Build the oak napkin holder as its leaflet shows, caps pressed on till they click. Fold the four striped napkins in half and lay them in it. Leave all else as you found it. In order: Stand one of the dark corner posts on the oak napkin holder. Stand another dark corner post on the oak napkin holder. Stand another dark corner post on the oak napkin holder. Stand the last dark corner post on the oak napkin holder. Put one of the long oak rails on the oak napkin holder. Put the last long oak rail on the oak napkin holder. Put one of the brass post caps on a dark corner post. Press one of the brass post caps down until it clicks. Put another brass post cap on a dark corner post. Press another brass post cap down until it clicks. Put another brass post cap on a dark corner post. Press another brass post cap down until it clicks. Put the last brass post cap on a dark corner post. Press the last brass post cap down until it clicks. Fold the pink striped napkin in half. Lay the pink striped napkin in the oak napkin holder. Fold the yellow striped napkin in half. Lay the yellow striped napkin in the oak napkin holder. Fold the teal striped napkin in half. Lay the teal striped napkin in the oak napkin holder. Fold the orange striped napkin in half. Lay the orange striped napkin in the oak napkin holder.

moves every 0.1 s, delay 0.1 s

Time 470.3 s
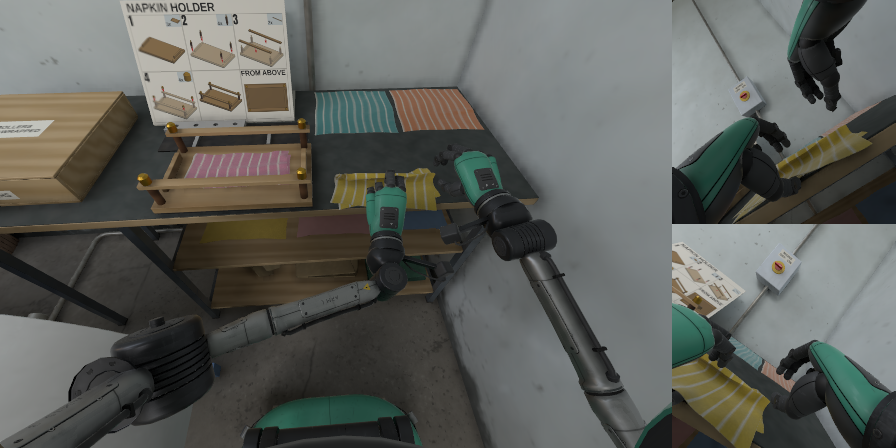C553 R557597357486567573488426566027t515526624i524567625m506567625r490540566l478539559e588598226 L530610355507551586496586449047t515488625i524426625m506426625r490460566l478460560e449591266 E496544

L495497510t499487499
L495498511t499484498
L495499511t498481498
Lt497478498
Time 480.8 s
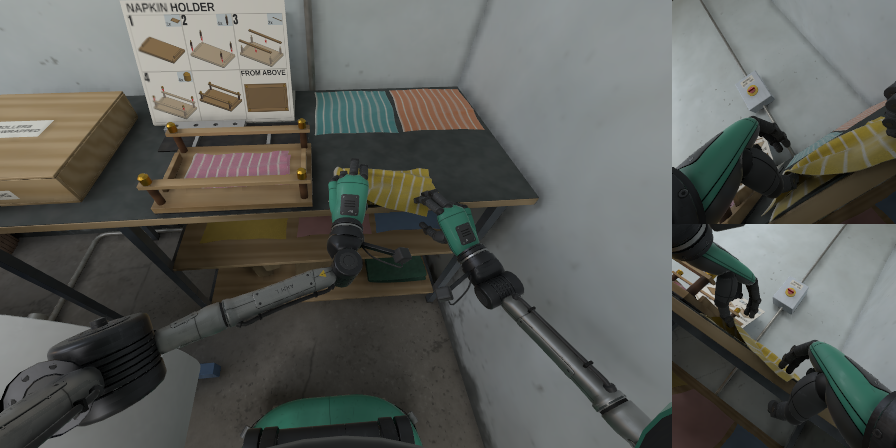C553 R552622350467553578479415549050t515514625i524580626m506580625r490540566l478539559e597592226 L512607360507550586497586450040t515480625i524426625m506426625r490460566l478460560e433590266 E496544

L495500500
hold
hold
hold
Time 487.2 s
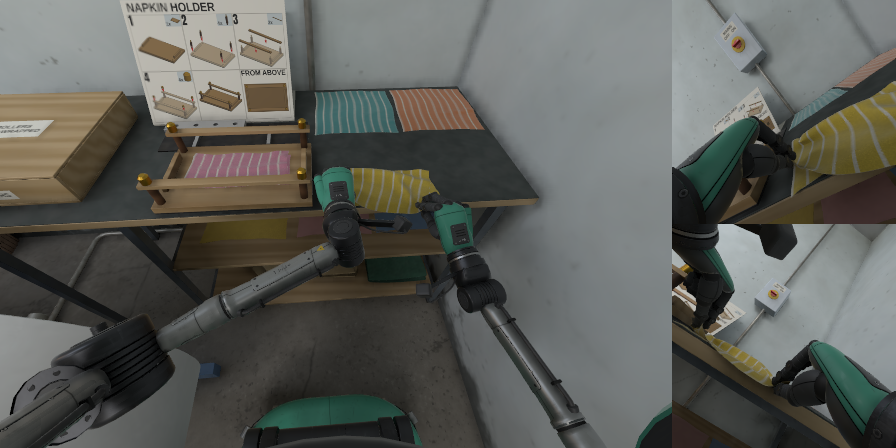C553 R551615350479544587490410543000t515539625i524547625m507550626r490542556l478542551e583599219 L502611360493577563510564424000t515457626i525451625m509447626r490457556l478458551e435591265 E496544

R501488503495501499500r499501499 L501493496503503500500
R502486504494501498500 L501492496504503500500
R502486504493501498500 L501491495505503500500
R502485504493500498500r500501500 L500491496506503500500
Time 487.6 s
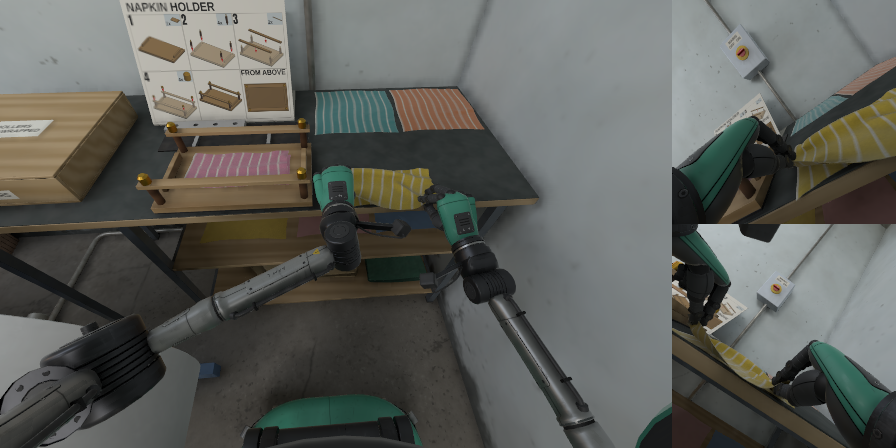C553 R551611352480551584488414550000t515539625i524547625m507550626r489543556l478542551e583599219 L503608359495574567507568427000t515457626i525451625m509447626r490457556l478458551e433591265 E496544

R501485504493500499500 L500491496506503500500
R502484505493501499500 L500491496505503501500
R502484505493501498500 L501491496505504501500
R501485505493501498500 L500490497506504500500
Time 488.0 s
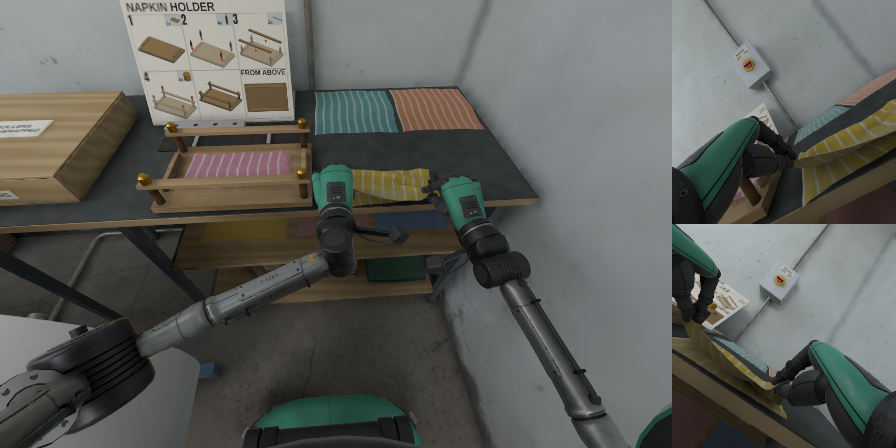C553 R552605354482560578487420558000t515539625i524547625m507550626r490543556l478542551e584599220 L503604357497568573503573432000t515457626i525451625m509447626r490457556l478458551e430591264 E496544

R500482507494500499500 L499486500504503500500
R500476510496501499500 L498478502501503500500
R500471512498501499500 L498472505498503500500e492490509
R499470512498501500500 L497471506498503500500
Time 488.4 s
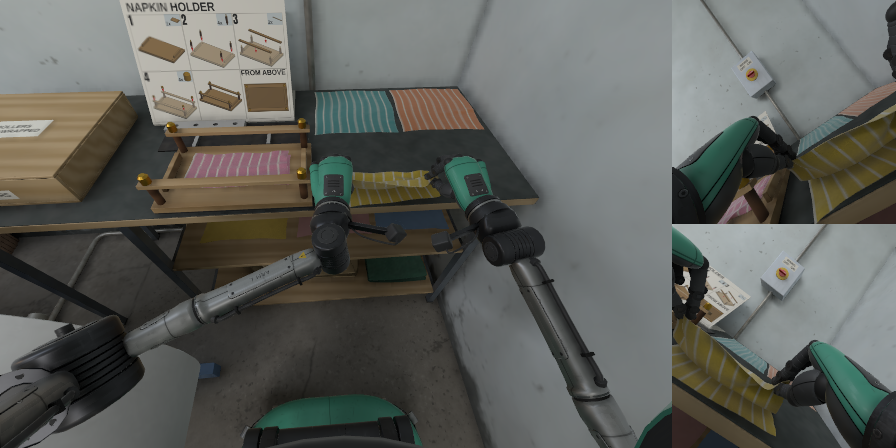C553 R552597357484566574486425564000t515539625i524547625m507550626r490543556l478542551e584599225 L503597357501565576500576435000t515457626i525451625m509447626r490457556l478458551e427590264 E496544

R499471513498500500500 L497471507498503500500
R499471513498500499500 L497472507498503500500
R499471513498501499500 L497471507498503500500
R499471513498501500500 L496470508498503501500
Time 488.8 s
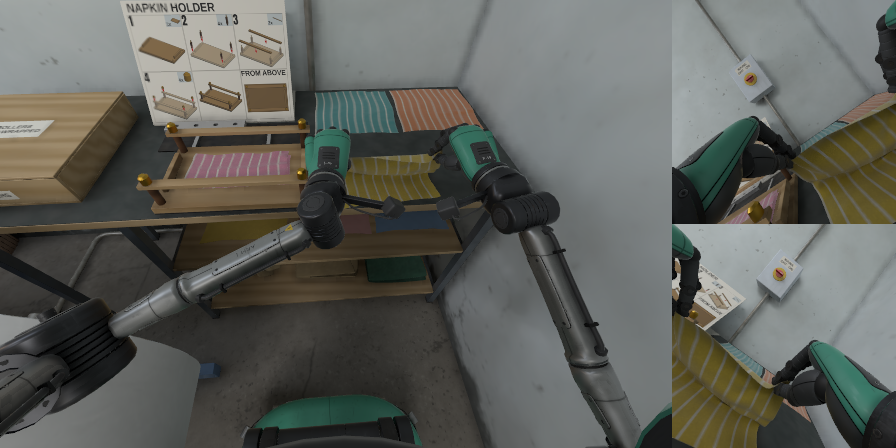C553 R552585362485568572486427566000t515539625i524547625m507550626r490543556l478542551e585599234 L502586360504568573497574432000t515457626i525451625m509447626r490457556l478458551e424586268 E496544

R498470513498501500500 L496470509497503501500e495485514
R497468513498500499500 L496468510e497484515
R497467514498500499500 L496467512498501500500e500484515
R497467514498500500500e497492533 L496467513498500500500e503485515
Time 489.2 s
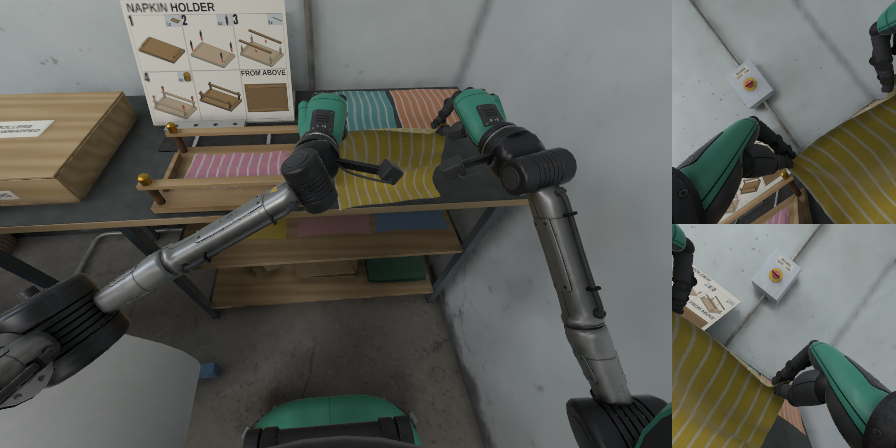C553 R551573368486570570485429569000t515539625i524547625m507550626r490543556l478542551e584597245 L500573364506570571495571430000t515457626i525451625m509447626r490457556l478458551e423580273 E496544

R497466513498500500500 L496466514498500500500e504484516
R496466513498500500500 L496467514498500500500e504483515
R497465514498500500500 L496465514498500500500e505481515
R497466513498500500500 L496466513e506481514
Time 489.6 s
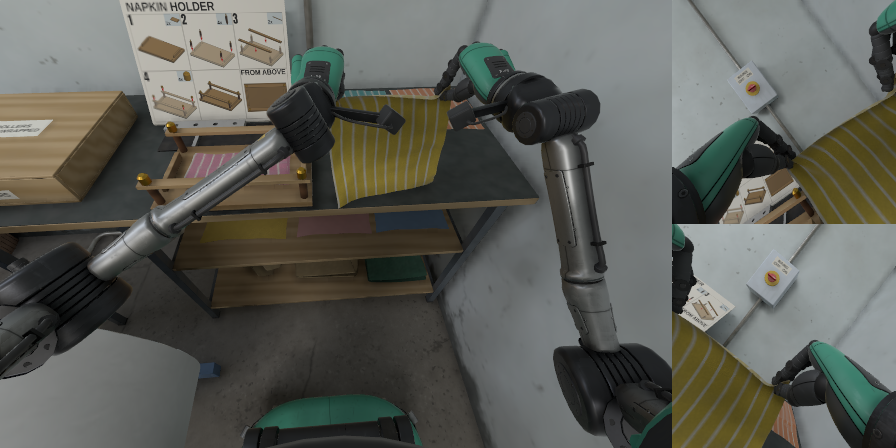C553 R550559373486572568485431571000t515539625i524547625m507550626r490543556l478542551e584593259 L499559370506572569495569428000t515457626i525451625m509447626r490457556l478458551e424574280 E496544

R497469512 L497469512499500500500e505482513
R497473510499500500500 L497473510499500500500
R498479508499500500500 L498479508499500500500
R498484506 L498485506499500500500
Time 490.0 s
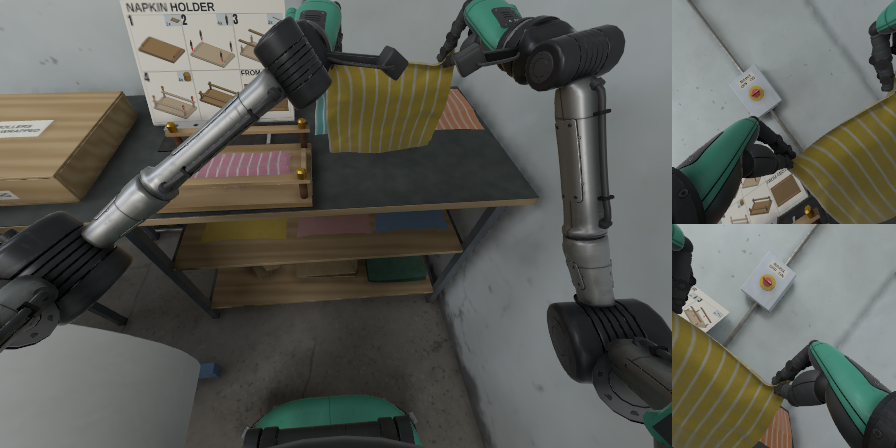C553 R549547378486574566485433572000t515539625i524547625m507550626r490543556l478542551e583586270 L497548375506574567495567426000t515457626i525451625m509447626r490457556l478458551e426566285 E496544

R499490503 L499491503
R500495501500500500500 L499495501
R500499500
hold
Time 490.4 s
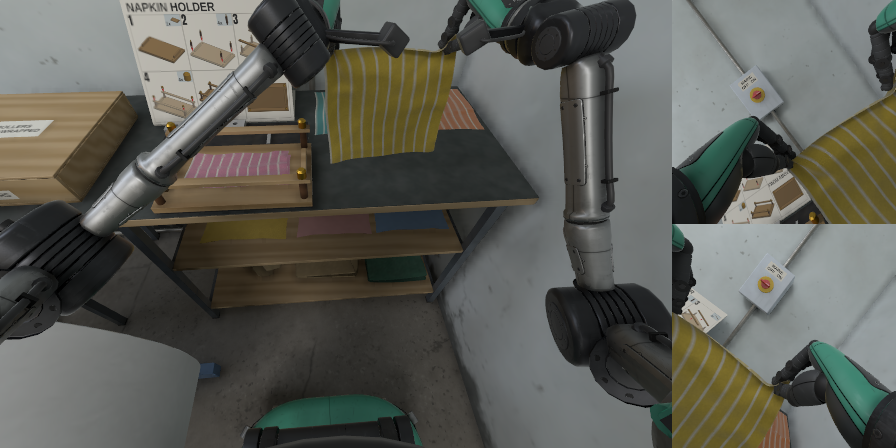C553 R548544379486574566485433573000t515539625i524547625m507550626r490543556l478542551e582583274 L497544376506574566495567426000t515457626i525451625m509447626r490457556l478458551e427564287 E496544

hold
hold
hold
hold
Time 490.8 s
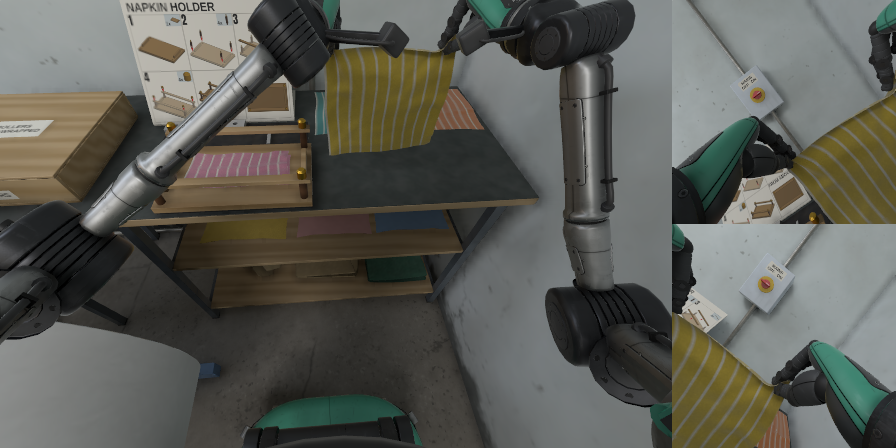C553 R548544379486574566485433573000t515539625i524547625m507550626r490543556l478542551e582583274 L497544376506574567495567426000t515457626i525451625m509447626r490457556l478458551e427564286 E496544

hold
hold
hold
hold
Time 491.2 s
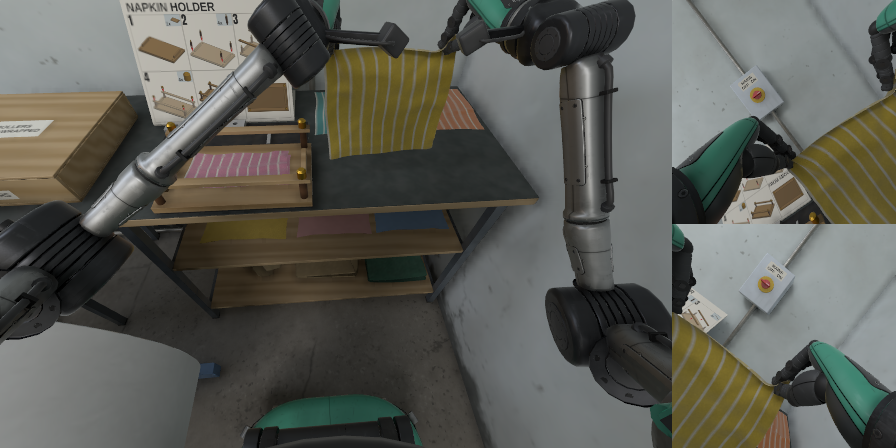C553 R548544379486574566485433573000t515539625i524547625m507550626r490543556l478542551e582583274 L497544376506574567495567426000t515457626i525451625m509447626r490457556l478458551e427564286 E496544

hold
hold
hold
hold
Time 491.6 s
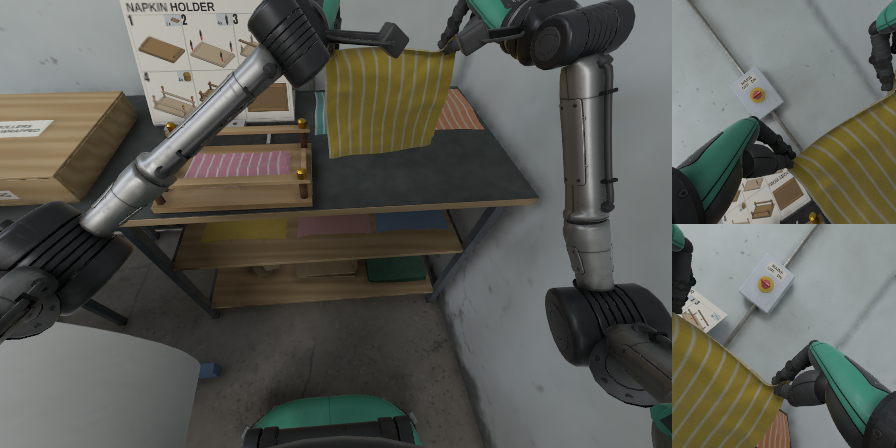C553 R548544379486574566485433573000t515539625i524547625m507550626r490543556l478542551e582583274 L497544376506574567495567426000t515457626i525451625m509447626r490457556l478458551e427564286 E496544

hold
hold
hold
hold
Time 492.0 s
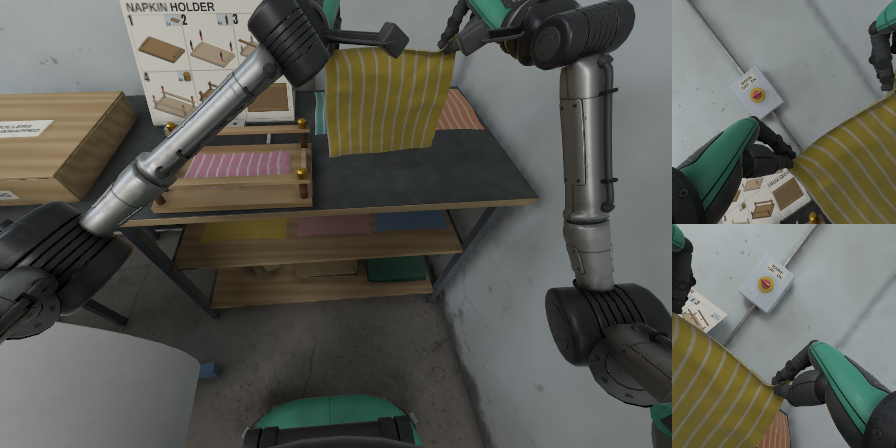C553 R548544379486574566485433573000t515539625i524547625m507550626r490543556l478542551e582583274 L497544376506574567495567426000t515457626i525451625m509447626r490457556l478458551e427564286 E496544

hold
hold
R495499499 L495500499
R488499499 L489500499
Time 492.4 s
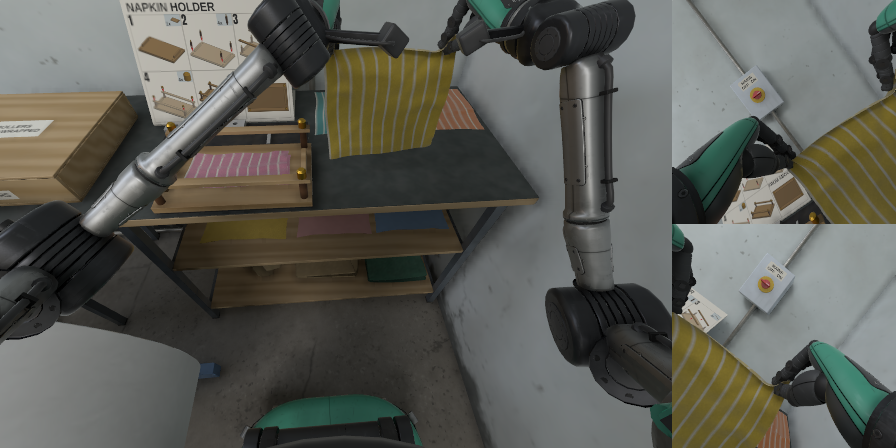C553 R548544379486574566485433573000t515539625i524547625m507550626r490543556l478542551e582583274 L497544376506574567495567426000t515457626i525451625m509447626r490457556l478458551e427564286 E496544

R480499498499500499500 L480500499499500500500
R474500498 L474499498
R468499498499500500500 L467500498498500500500
R463500497498500500500 L463500497
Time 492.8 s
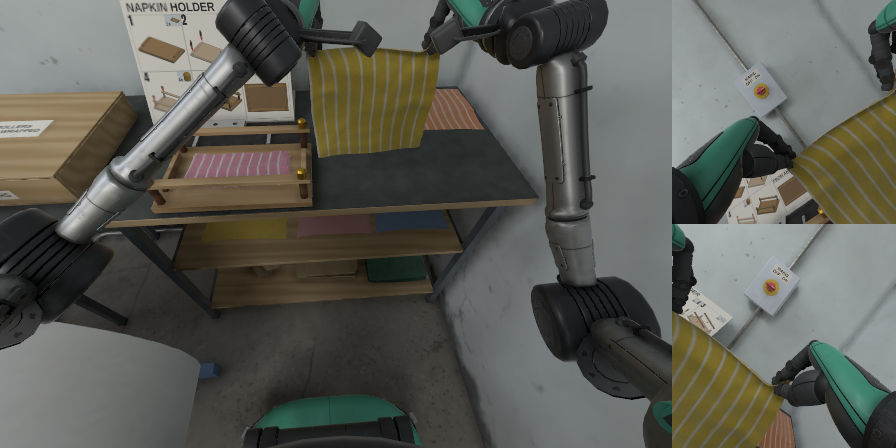C553 R540544379487575565484434573000t515539625i524547625m507550626r490543556l478542551e579583276 L488544376506575566495566425000t515457626i525451625m509447626r490457556l478458551e422565284 E496544

R459500497 L460500497498500500500e469498486
R459500497499500499500 L459500497e469496485
R459500497499500499500 L459500498498500501500
R460499497498500500500e482493510 L459500498
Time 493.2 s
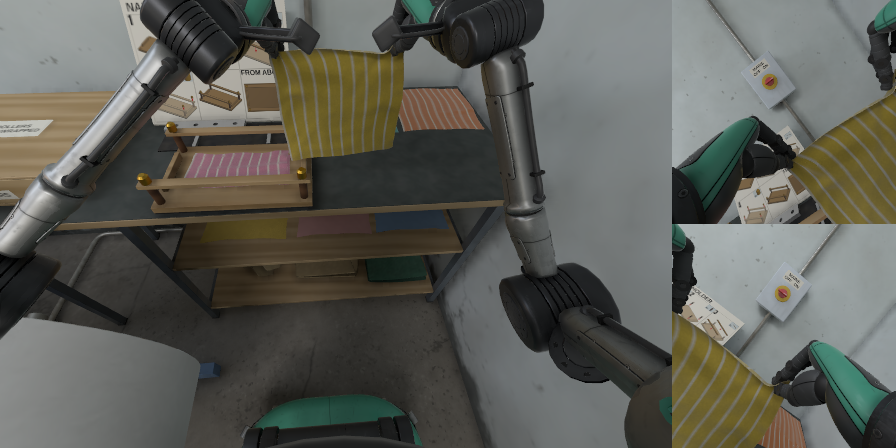C553 R523544378487576563484435575000t515540625i524547625m507550626r490543556l478542551e570583280 L472545374506577564495564424000t515457626i525451625m509447626r490457556l478458551e410564279 E496544

R459500497e488490511 L460500497498500500500
R460499496499500500500e492487513 L460500497
R459500496499500500500e495484515 L460500497498500500500
R460499497498500500500e496480516 L459500497
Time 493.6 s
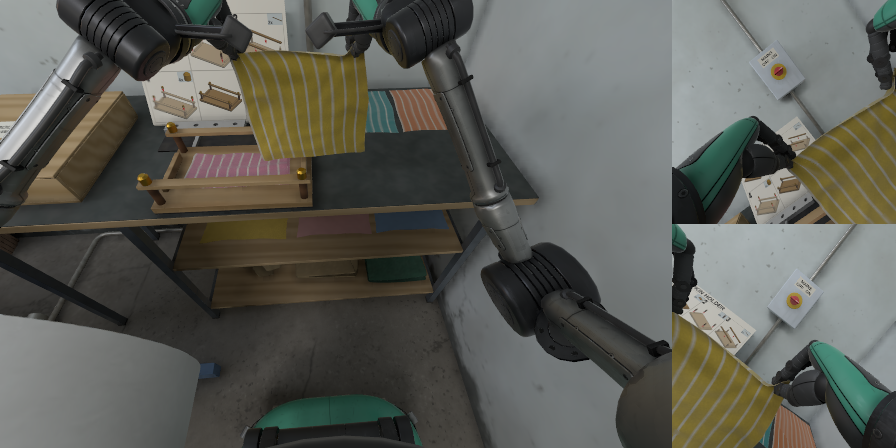C553 R506544376487578562484437576000t515540625i524547625m507550626r490543556l478542551e564580285 L455545373506578562495563422000t515457626i525451625m509447626r490457556l478458551e399563271 E496544

R460499497e495478517 L459501497498500500500
R460499497498499500500e493476517 L460500497
R460500497e491476516 L460500498498500500500
R460499497499500500500e487475515 L459500498
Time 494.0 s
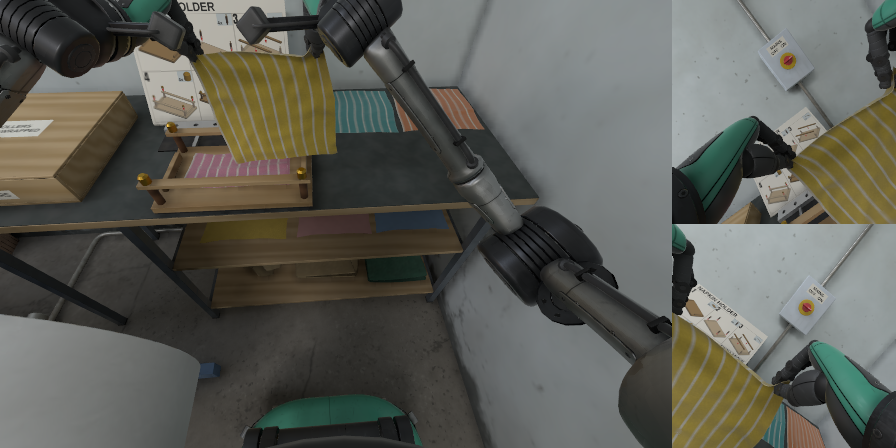C553 R490544375488579560484439578000t515540625i524547625m507550626r490543556l478542551e561571291 L438545372506579561494561421000t515457626i525451625m509447626r490457556l478458551e390560263 E496544

R460500497499500500500e479480511 L459500497499500500500
R460500497498500500500e472486507 L460501498498500500500
R463500500498499500500 L463501502
R468502505498499499500 L468502506498500500500
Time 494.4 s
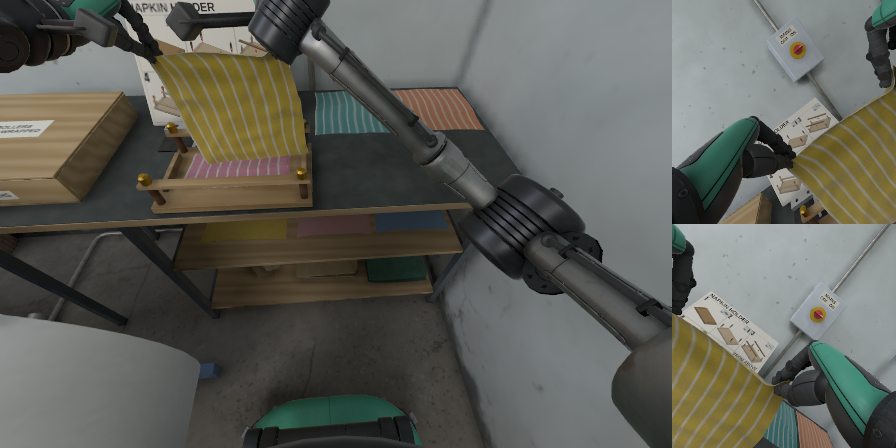C553 R473545375488581558484441579000t515540625i524547625m507550626r490543556l478542551e553563296 L422546372506581559494559419000t515457626i525451625m509447626r490457556l478458551e383555255 E496544

R479503510497500499500 L479503509497500501500
R489503511497500500500 L489503512496500501500
R495503512497500500500e493490503 L496503513496500501500
R498503513497500500500e497487504 L498503513497500500500
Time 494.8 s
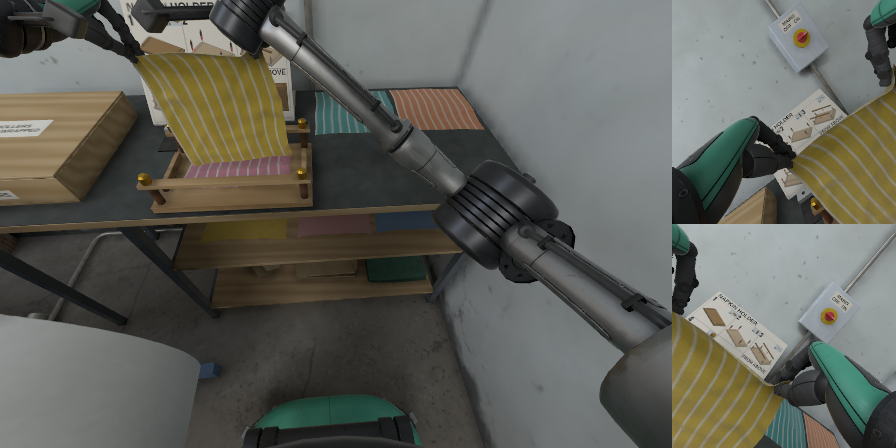C553 R465546378489583555483444581000t515540625i524547625m507550626r490543556l478542551e544559297 L414547375505583555494555417000t515457626i525451625m509447626r490457556l478458551e382553255 E496544

R498503513497500500500e497486504 L498503513497499500500
R498503513497500500500e497487504 L497503513497499500500
R497503512497499499500e497488503 L498503512498500501500
R498502510e498489503 L499503510498500501500
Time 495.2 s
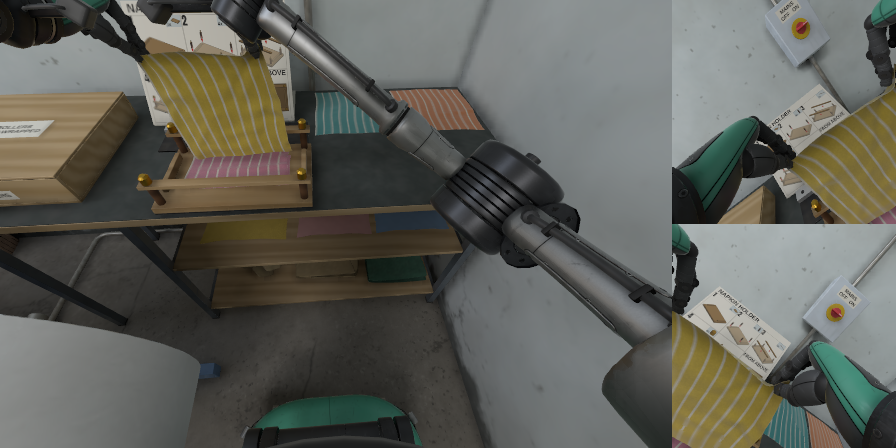C553 R464548384489586551483448584000t515540625i524547625m507550626r490543556l478542551e542553299 L413549381505586551494552414000t515457626i525451625m509447626r490457556l478458551e385553260 E496544

R499500507499500500500e499490503 L499500507
R500501505e501492502 L500501504499500500500
R500500502499500500500 L500500502
L500499501
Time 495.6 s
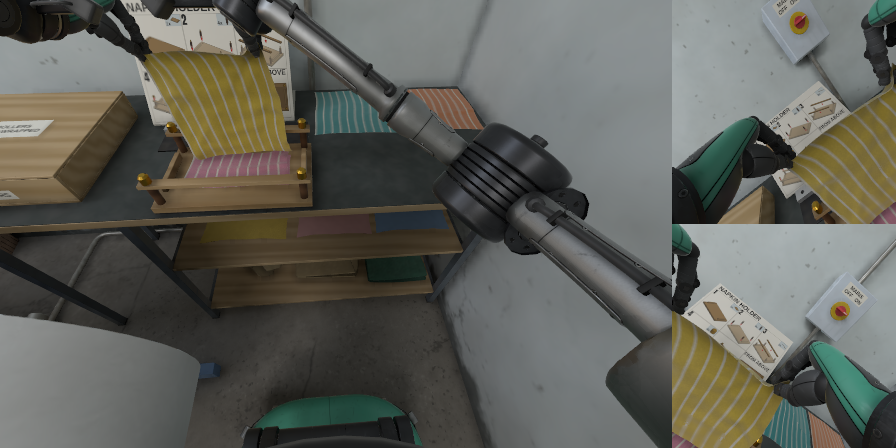C553 R464549387490586549483450585000t515540625i524547625m507550626r490543556l478542551e542549300 L412550384505587550494550413000t515457626i525451625m509447626r490457556l478458551e387553264 E496544

hold
hold
hold
hold
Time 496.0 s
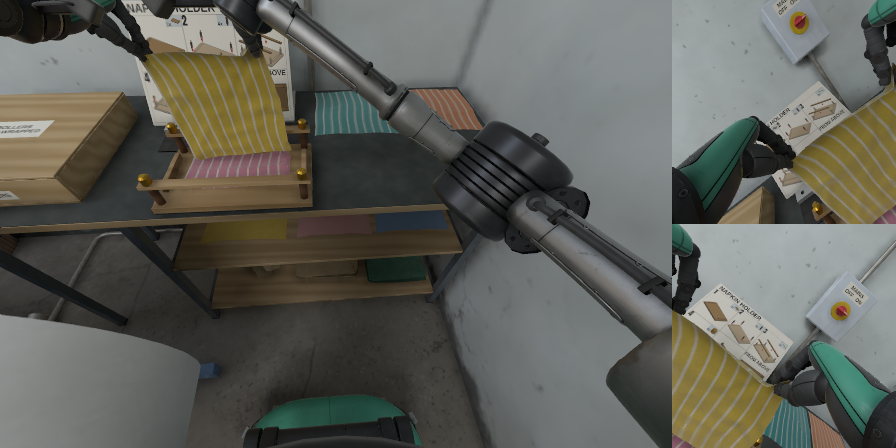C553 R464549387490587549482450585000t515540625i524547625m507550626r490543556l478542551e542549300 L412550384505587550494550414000t515457626i525451625m509447626r490457556l478458551e388553264 E496544

hold
hold
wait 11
R501500501 L501499500
R501501502e504496502 L501498501
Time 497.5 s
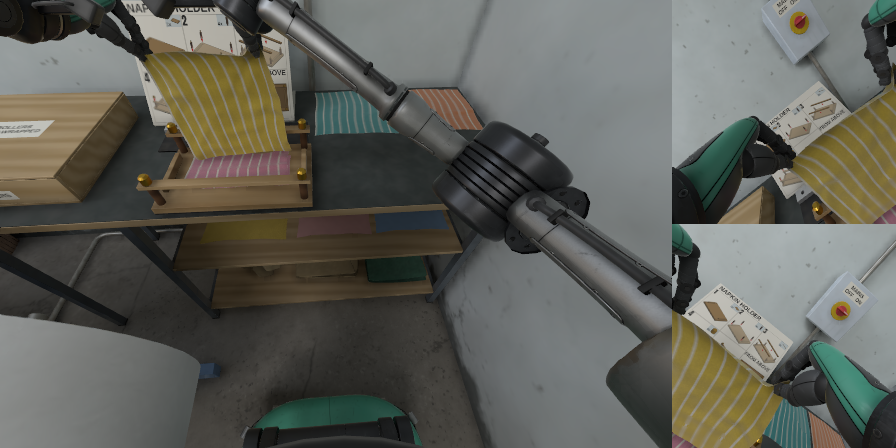C553 R464549387490587549482450585000t515540625i524547625m507550626r490543556l478542551e542549300 L412550384505587550494550414000t515457626i525451625m509447626r490457556l478458551e388553264 E496544

R502502503e506494503 L502498502
R503503503500499500500e506495502 L503498502500499500500
R504503503e505498501 L504497502
R504503503 L504496502500499500500
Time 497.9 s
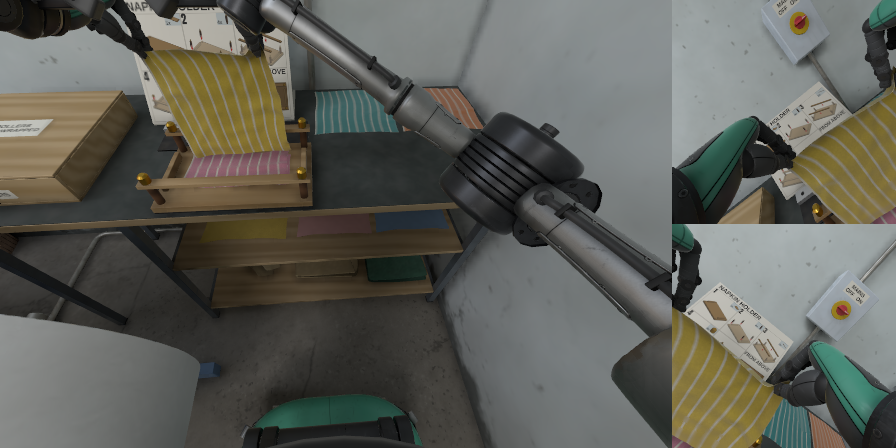C553 R464549388490587549482450585000t515540625i524547625m507550626r490543556l478542551e544547301 L413549384504587550494550414000t515457626i525451625m509447626r490457556l478458551e388553265 E496544

R503503504 L503498502
R502503504500499500500 L503497503500499500500
R502503504 L503497503
R503503503500499500500 L503496502
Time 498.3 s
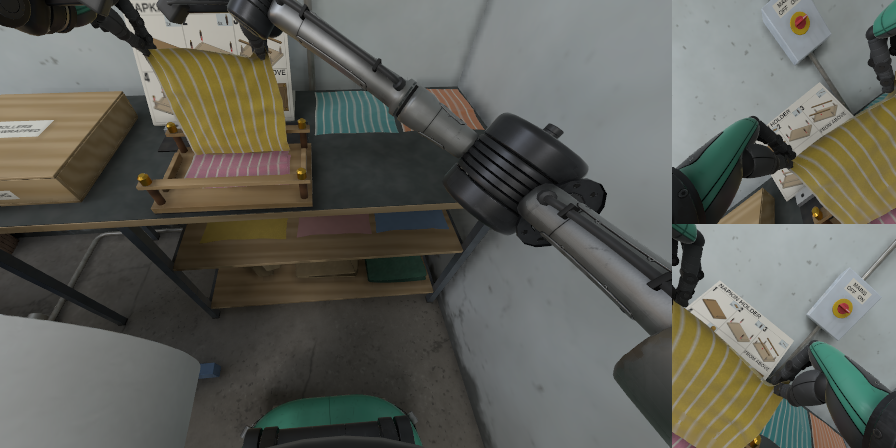C553 R466551389489587549481450585000t515540625i524547625m507550626r490543556l478542551e545547301 L414548386504587550495550413000t515457626i525451625m509447626r490457556l478458551e389552266 E496544

R503502503 L503497502
R502502502 L502498501500499500500
hold
R501500500
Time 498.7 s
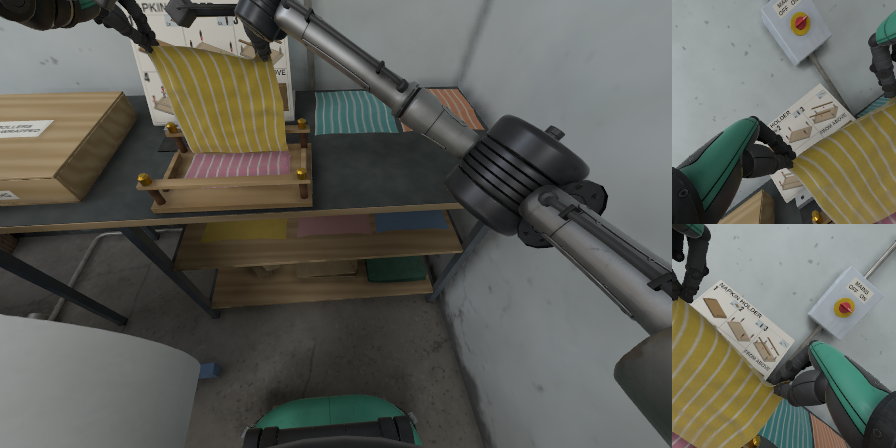C553 R466552391489587548480450584000t515540625i524547625m507550626r490543556l478542551e545548301 L415547386504587550495550413000t515457626i525451625m509447626r490457556l478458551e390552268 E496544

hold
hold
hold
hold
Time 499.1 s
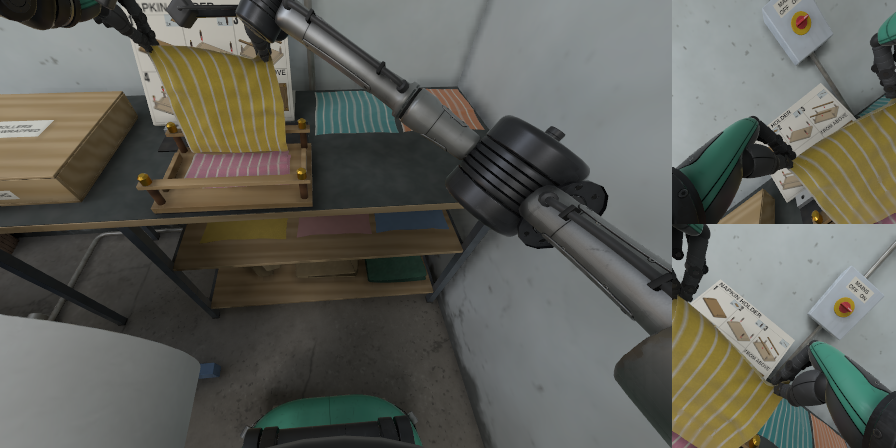C553 R467552391489587548480450584000t515540625i524547625m507550626r490543556l478542551e545548301 L415547386503587550496550413000t515457626i525451625m509447626r490457556l478458551e390552268 E496544

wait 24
R500501499 L500501500
R500503499 L500502499
R500505499499500500500 L500504499499501500500
R501505498 L500505499
R501505496499501499500 L500506498498501500500
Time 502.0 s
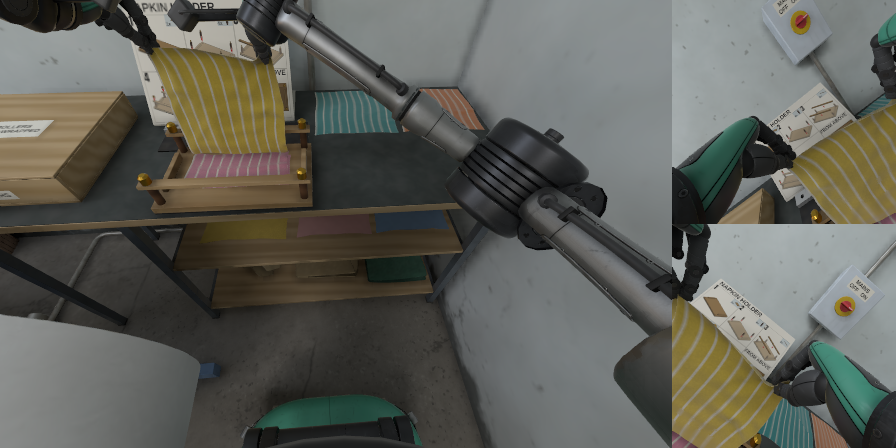C553 R467553391489587548480451585000t515540625i524547625m507550626r490543556l478542551e545548301 L415548386503587549496549413000t515457626i525451625m509447626r490457556l478458551e390553267 E496544

R501506495498501499500 L501506497
R499506494 L501506496498501500500
R500506494498501500500 L500506495498501500500
R501506494498501499500 L500506494497501500500
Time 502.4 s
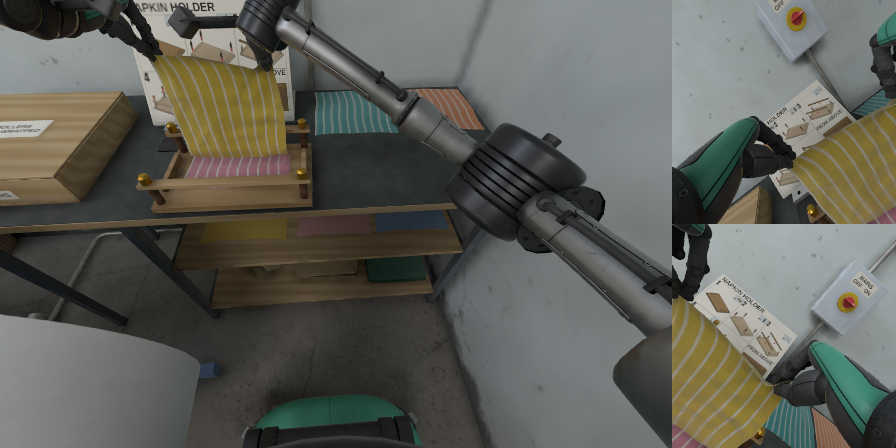C553 R467556389490588546481453586000t515540625i524547625m507550626r490543556l478542551e546550300 L416551385504588547495547412000t515457626i525451625m509447626r490457556l478458551e390553267 E496544

R501506494497501499500 L500506494
R500507493 L500507494498500501500
R500507493497500500500 L500507494497500501500
R501507492497500500500 L501507493497501500500
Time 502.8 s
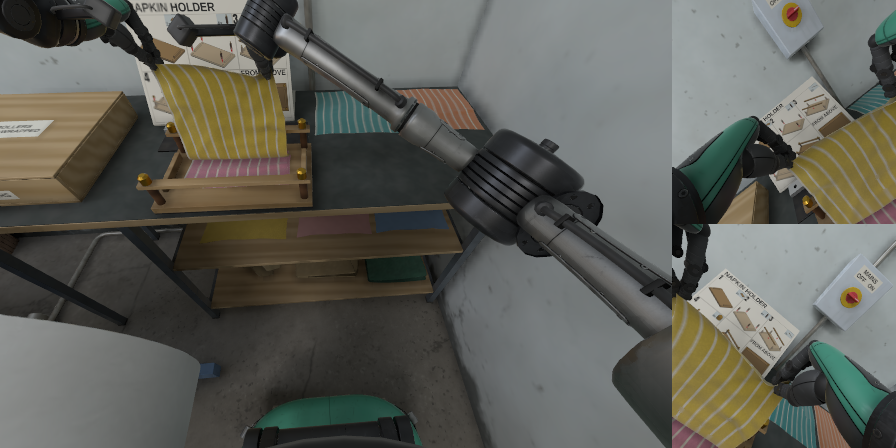C553 R467559386491590544482455588000t515540625i524547625m507550626r490543556l478542551e546551300 L416554383504589544494545411000t515457626i525451625m509447626r490457556l478458551e389554265 E496544

R501508492497500499500 L501508492497501500500
R501509491497500499500 L501509491497500500500
R500509491497500499500 L501509491497500500500
R500508491497500499500 L500508491497500500500
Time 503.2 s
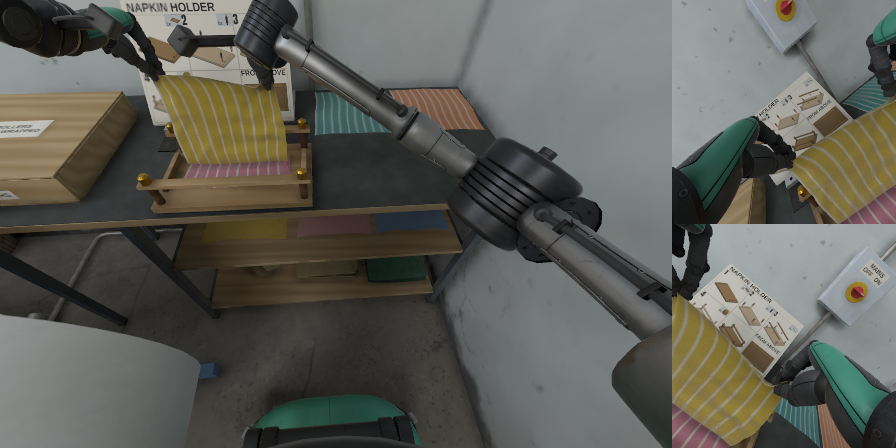C553 R467562383492591540481459589000t515540625i524547625m507550626r490543556l478542551e547553299 L416557380504591541493541409000t515457625i525451625m509447626r490457556l478458551e388554263 E496544

R501509492497500499500 L501508491497500500500
R501509491497500500500 L501509491496500500500
R501510490497500500500 L501510490496501500500
R501510489497500499500 L501510489497501500500
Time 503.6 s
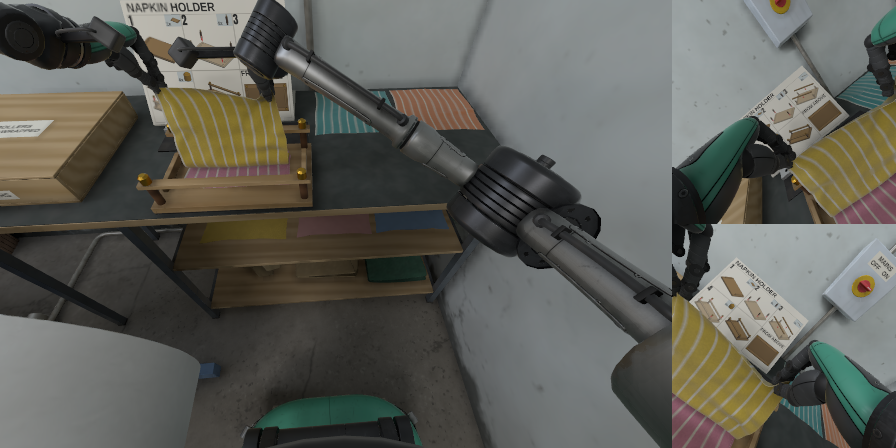C553 R467566379492593536481463591000t515540625i524547625m507550626r490543556l478542551e548555299 L416561376504593537493537407000t515457625i525451625m509447626r490457556l478458551e386555261 E496544

R501510489497499499500 L501510489497501501500
R501510489497499499500e505503500 L500510489497500501500
R501510490497499499500 L501510490497501500500
R501509490497500499500 L501510490497501500500
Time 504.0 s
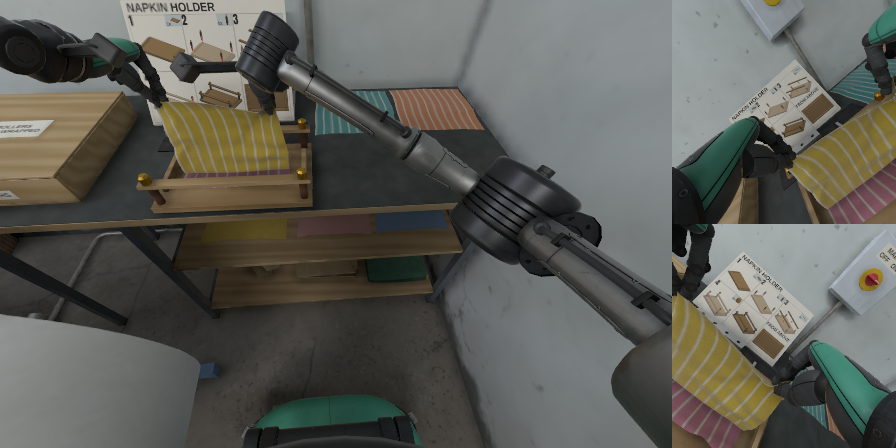C553 R468571374493594532480467592000t515540625i524547625m507550626r490543556l478542551e550558298 L417565371503595533492533406000t514457625i525451625m509447626r490457556l478458551e384555258 E496544

R501510490497500499500 L501510489497501500500
R500509489497500500500 L500509489497500500500
R500509489497500500500 L501509490497500500500
R501509489497500499500 L501509490497500500500
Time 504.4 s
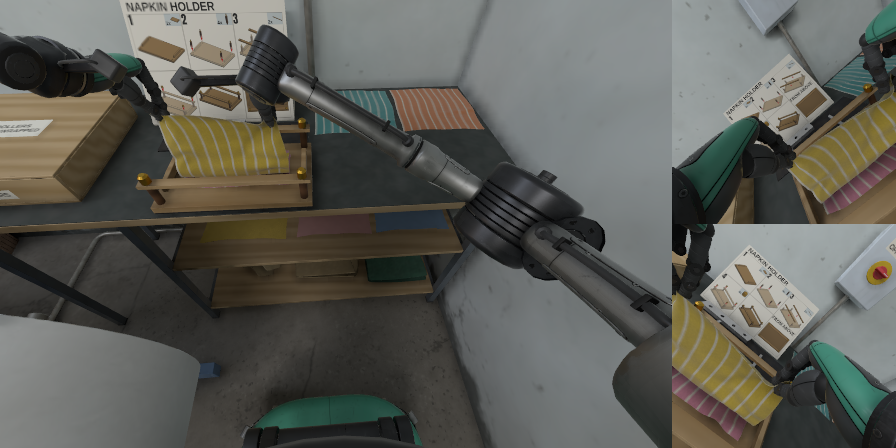C553 R468575370494596529479471593000t515540625i524547625m507550626r490543556l478542551e551560298 L417570367504596529491529405000t514457625i525451625m509447626r490457556l478458551e383555254 E496544

R501509490497500499500 L501509490497501500500
R500509490497500499500 L501509490497501500500
R501509490497500499500 L500509490497500500500
R501509490497500499500 L500509490497500501500e496495494
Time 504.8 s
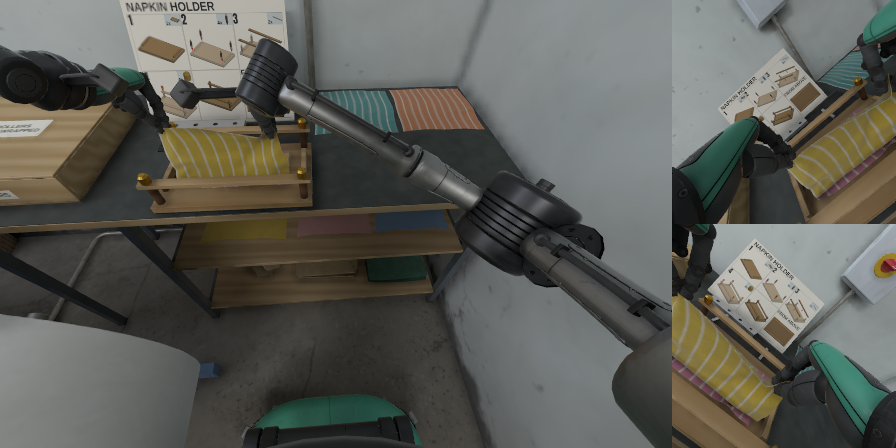C553 R468578366494597525479474594000t515540625i524547625m507550626r490543556l478542551e552562297 L417573363504597525490526404000t514457625i525451625m509447626r490457556l478458551e381555252 E496544

R501508490497500500500 L501509490497500501500
R501507491 L501506492497500500500
R501506494498501499500 L501505494
R500502497 L501502497
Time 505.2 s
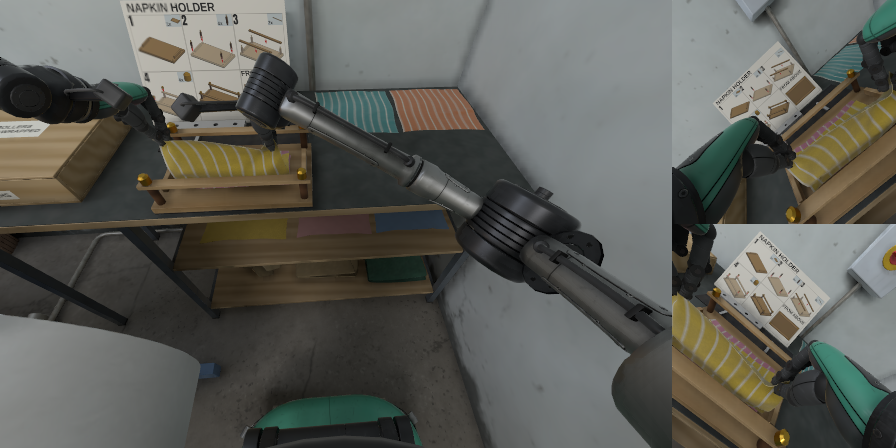C553 R469582361495598521479478595000t515540625i524547625m507550626r490543556l478542551e553564296 L417577359503598521490521403000t514457625i525451625m509447626r490457556l478458551e380554249 E496544

L500501499
hold
hold
hold
R500501502 L500501502500501500500
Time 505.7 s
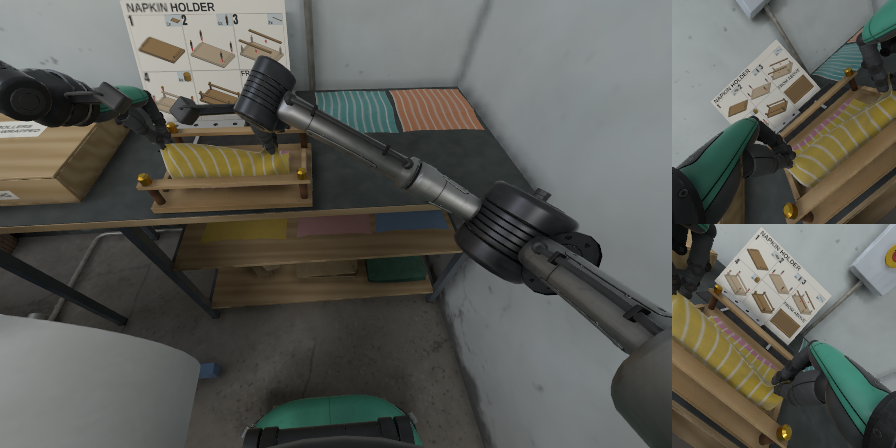C553 R469583361496598520480479596000t515540625i524547625m507550626r490543556l478542551e552564296 L417578358503598520490521403000t514457625i525451625m509447626r490457556l478458551e380554249 E496544

R500503504 L500503505
R500505507501501500500 L500505508501501500500
R500506508 L499506511
R499506509501501501500 L499507512501501500500
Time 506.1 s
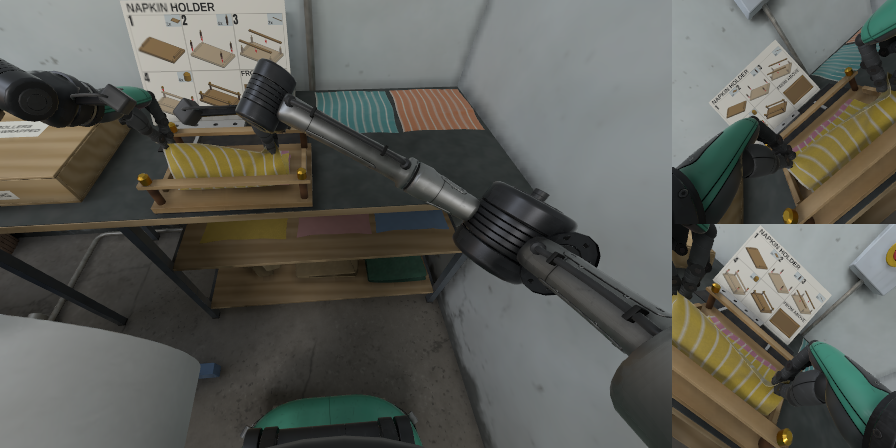C553 R469584363496598521480479596000t515540625i524547625m507550626r490543556l478542551e552564295 L417580361503598521489521403000t514457625i525451625m509447626r490457556l478458551e380555250 E496544

R499506509501501501500 L500507511
R500507509 L500508510501501500500
R500507508501501500500 L499509510501501500500
R500508507 L499510510
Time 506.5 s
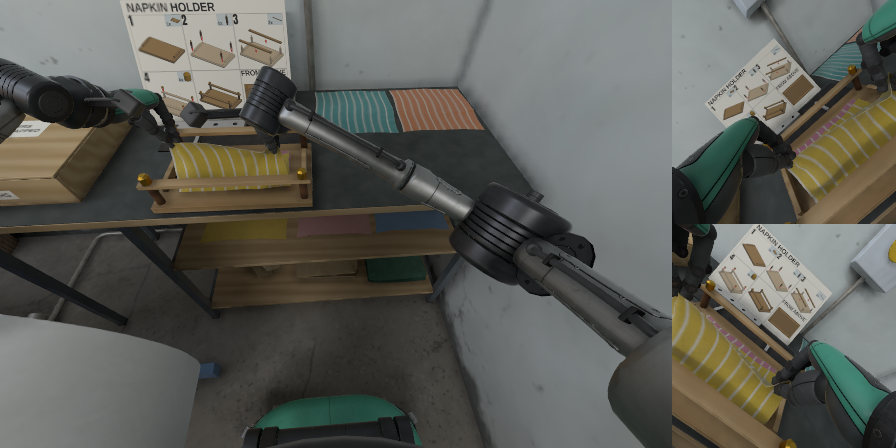C553 R468587367496598522482478596000t515540625i524547625m507550626r490543556l478542551e551564295 L417583365504598522488522403000t514457625i525451625m509447626r490457556l478458551e383557253 E496544

R500508507500502500500 L500510509500501500500
R500508507 L500510509500502500500
R499508507 L499510509
R499509507500501500500 L499510509
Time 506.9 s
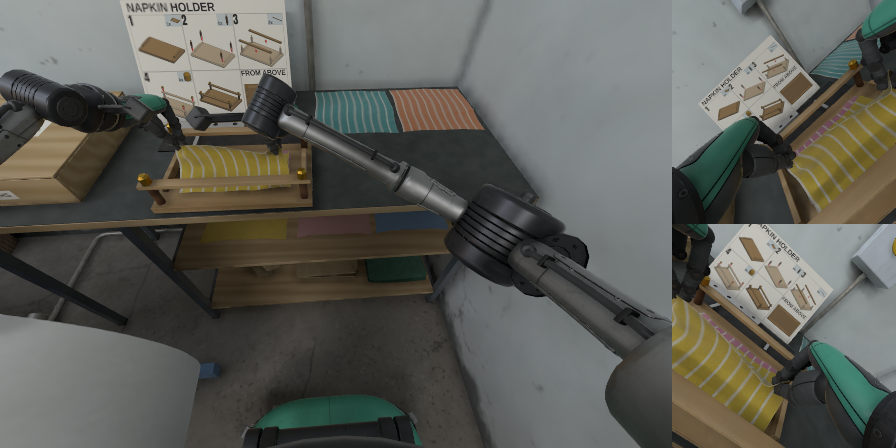C553 R468591370496597522483478596000t515540625i524547625m507550626r490543556l478542551e549565295 L417587369504598521486522403000t514457625i525451625m509447626r490457556l478458551e385559256 E496544

R500508507 L499510509501501500500
R500508507500501500500 L500510509
R500508507500501500500 L500511508500501501500
R500508505 L500510507
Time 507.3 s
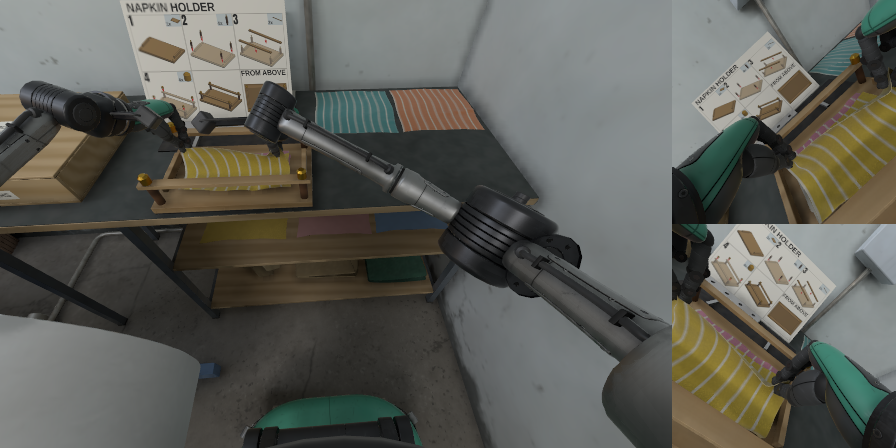C553 R468594373496598522485478596000t515540625i524547625m507550626r490543556l478542551e547565295 L417592373505597522485522404000t514457625i525451625m509447626r490457556l478458551e387561258 E496544

R500508504 L500509505
R499507503e499498501 L500508504
R500507502500501500500 L500508503500501500500
R501506502 L500508503
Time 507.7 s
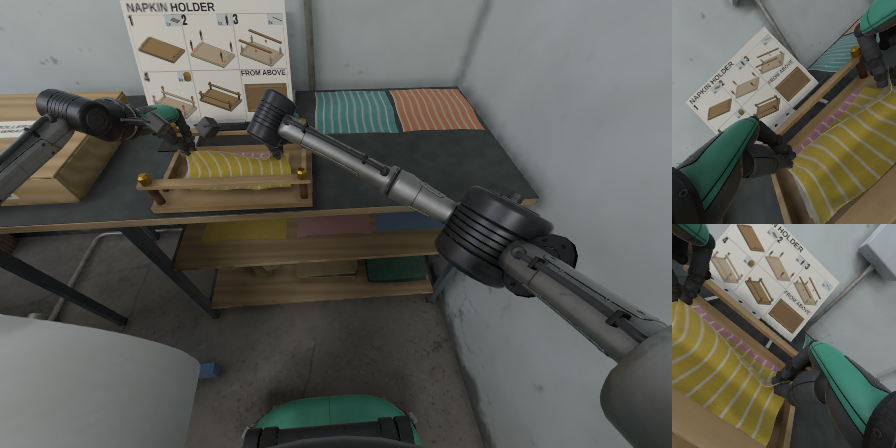C553 R468598374497598522485478596000t515540625i524547625m507550626r490543556l478542551e546565295 L417596375504598522484522404000t514457625i525451625m509447626r490457556l478458551e389562260 E496544

R500507502 L499509503
R500507502 L500509503
R500507502499500500500 L500509503499500500500
R500507502 L500508503
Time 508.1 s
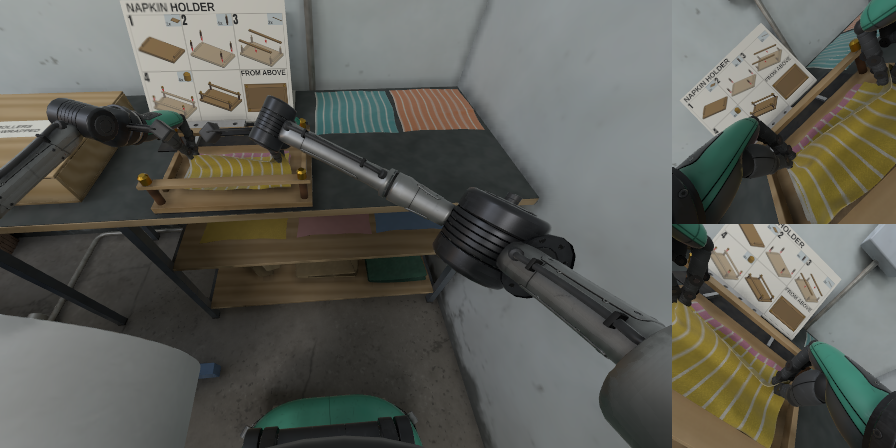C553 R468601375497598522486478597000t515540625i524547625m507550626r490543556l478542551e545565294 L416600376504598521483522404000t514457625i525451625m509447626r490457556l478458551e391563261 E496544

R500507502 L500508503
R500507502500501500500 L500508502
R500507502 L500508502500501500500
R500506502 L500506502
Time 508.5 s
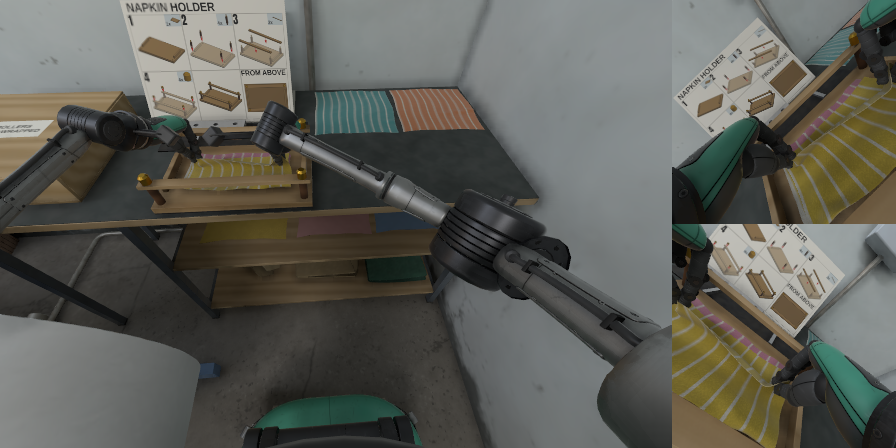C553 R468604376497598521487479597000t515540625i524547625m507550626r490543556l478542551e544566294 L416603378504598521483521404000t514457625i525451625m509447626r490457556l478458551e392564262 E496544

R500504501 L500505502
hold
hold
hold
